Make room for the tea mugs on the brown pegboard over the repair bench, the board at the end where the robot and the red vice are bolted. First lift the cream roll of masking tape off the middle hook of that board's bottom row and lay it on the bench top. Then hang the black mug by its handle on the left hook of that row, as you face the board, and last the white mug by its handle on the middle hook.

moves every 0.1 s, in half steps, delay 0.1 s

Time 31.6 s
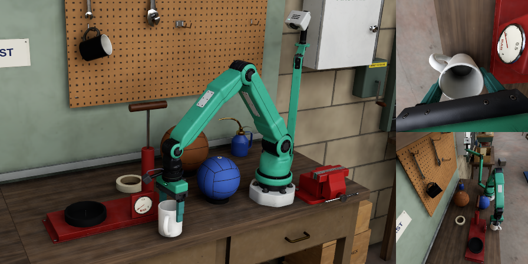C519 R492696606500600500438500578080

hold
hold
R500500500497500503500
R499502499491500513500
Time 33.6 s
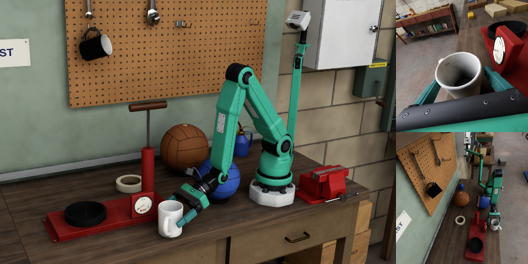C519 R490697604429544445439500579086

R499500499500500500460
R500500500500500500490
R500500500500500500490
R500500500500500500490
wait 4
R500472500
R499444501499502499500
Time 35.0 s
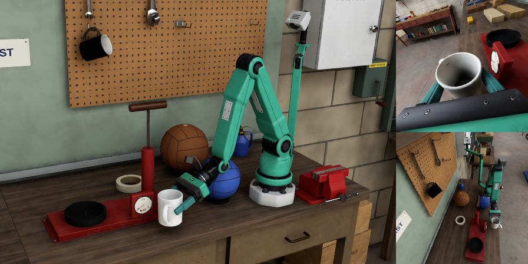C519 R489683605429545446441504581078

R487370532485518484500
R487366532485520484500
R487368534485520484500
R487366534484520485500
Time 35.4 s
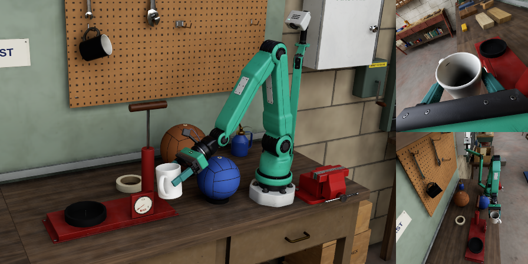C519 R487661611428548450451515586078

R487368534484522485500
R487368534484522485500
R486368533484522485500
R486368536484522485500
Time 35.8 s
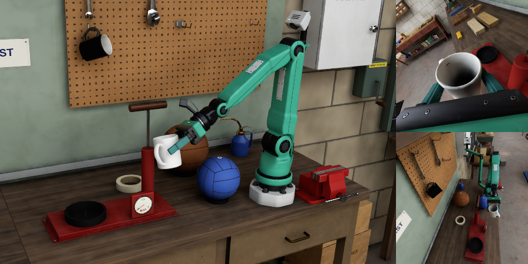C519 R485638616427551455464528589078

R484370543483524486500
R485374551483526489500
R482380563480528492500
R481384573479532496500
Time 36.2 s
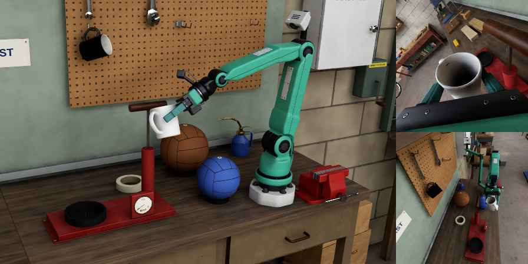C519 R483616624425553461480539590078

R480392586477534501500
R478398597476536505500
R477408607475538509500
R477414615476540514500
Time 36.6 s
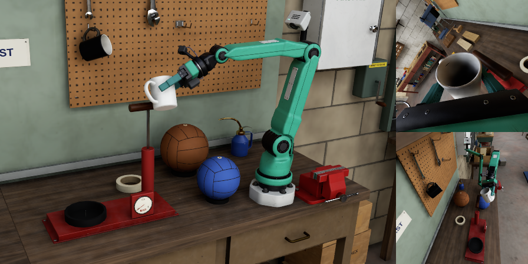C519 R479597639418548470498551586078

R479420622476540516500
R483424626477542519500
R490430631474542522500
R499434633471542528500
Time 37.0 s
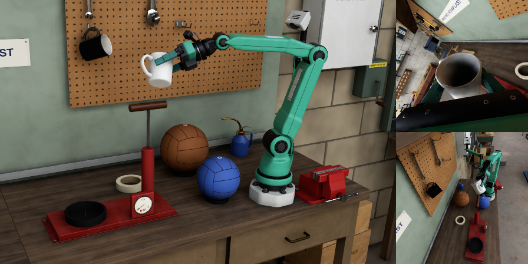C519 R476584659408537485513564576078

R513444635471544533500
R524450638472544539500
R537458639473542541500
R546464639473542541500
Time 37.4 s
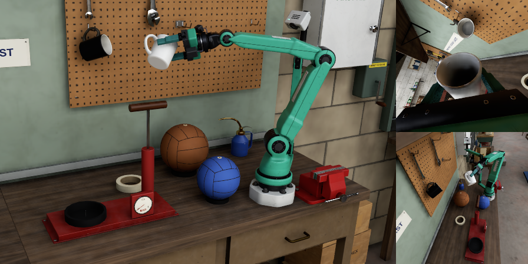C519 R478574682402517504516578560078

R555474637474542539500
R562484635476542535500
R569494634476542532500
R575500631477542528500
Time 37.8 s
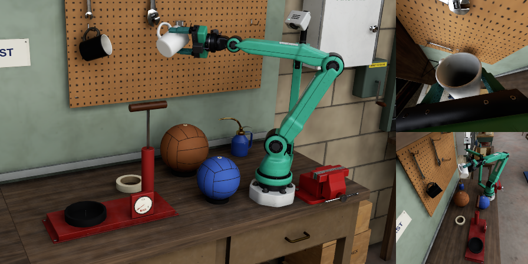C519 R487569705404498527510589543078

R579504629477540528500
R579508623478540526500
R570508607481534523500
R555506585486528517500
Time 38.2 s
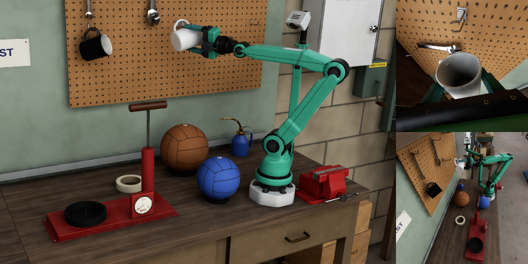C519 R501570726414489550504596529078

R534504554492518512500
hold
hold
hold
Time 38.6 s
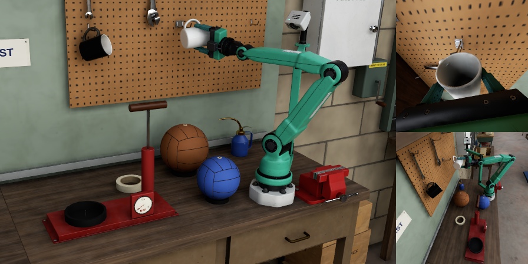C519 R506571735420486559501597524078

hold
R497494506489500500500
R492488512477500501500
R485484522477500501500
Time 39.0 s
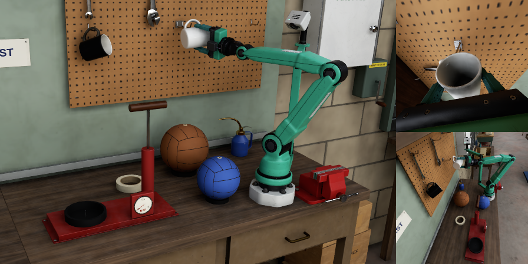C519 R506570736420490559501598518078

R483488527484502502500
R483494530
R485500527497504503500
R488506522499502501500
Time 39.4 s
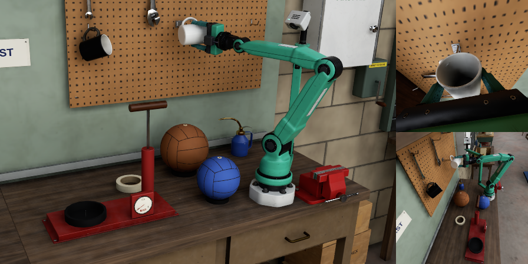C519 R503569741421493561500599511078

R492512514499502501500
R495514511
R495516511497502503500
R492518514504502507500
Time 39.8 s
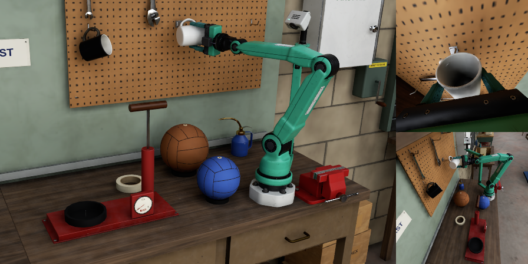C519 R502571743422493562500599510078

R488518516512502514500
R485518519522502521500
R484518520528502523500
R488514522534506516500
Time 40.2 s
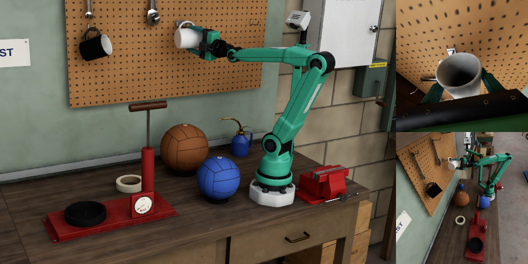C519 R499575746424479562490597520078

R492508523538510506500
R497504524541514497500
R497504524541516494500
R497502524539518493500
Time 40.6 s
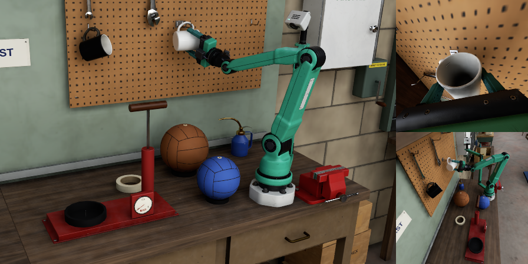C519 R498576750429464560492590543078

R498500526539520493500
R498500526539520493500
R498500523538522495500
R499504518531518496500
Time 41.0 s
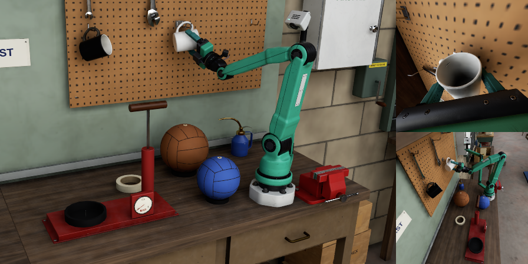C519 R497577754434453559502577564078

R499508513521512498500
R500508508511508500500
hold
hold
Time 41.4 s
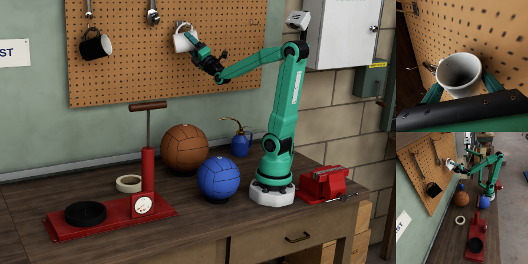C519 R497578756437448557506570571078

R500500500500500500500
hold
R501502501500500500528
R501500501
hold
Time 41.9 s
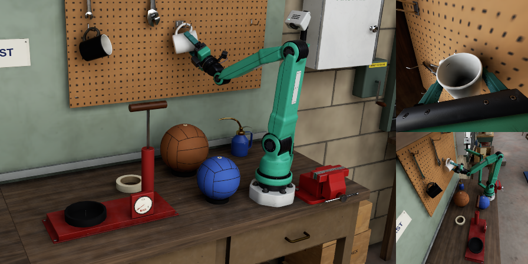C519 R497578756437448557507570571105

hold
R503504497
R515514487
R529524472497500497500
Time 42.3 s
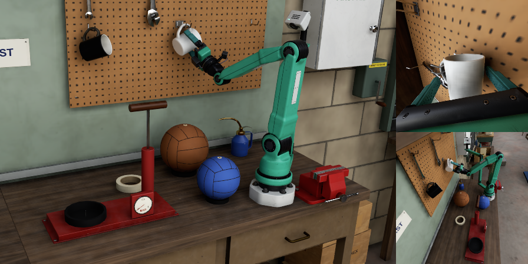C519 R498578755437448557507570571106

R543536460491500489500
R548542452481500479504
R548544449472498468500
R545542446466498463500
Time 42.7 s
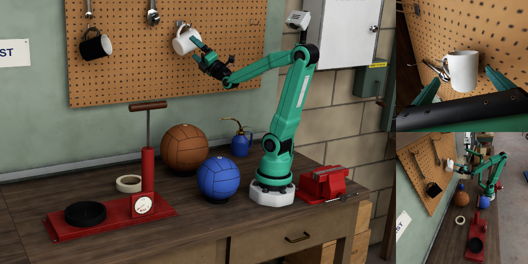C519 R506585748432460561514575564106

R541536445465496462500
R536528444468494461500
R527518451474494470500
R516510468485496481500
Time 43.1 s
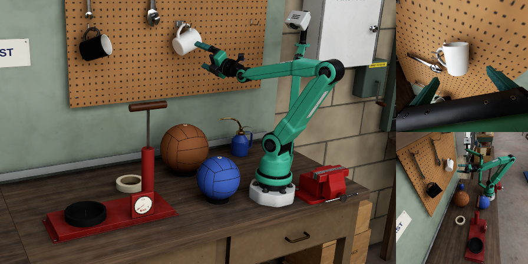C519 R512590738424488564529581550110

R507504487
R501502499497500497500
hold
hold
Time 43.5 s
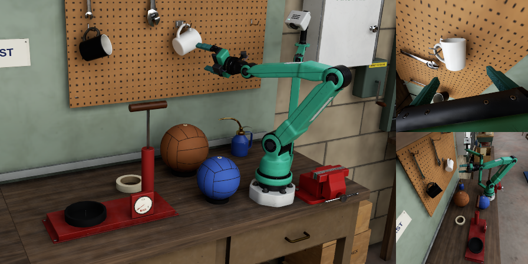C519 R513591737423493564532582548110

R500500500
hold
hold
hold
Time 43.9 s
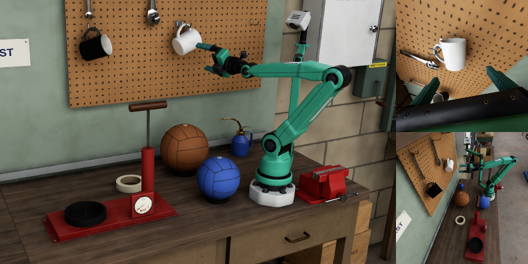C519 R513591737423493564532582547110

hold
hold
hold
hold
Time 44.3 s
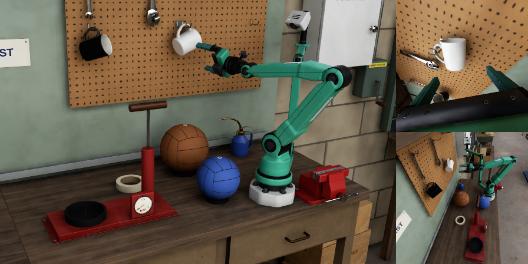C519 R513591737423493564532582547110

done
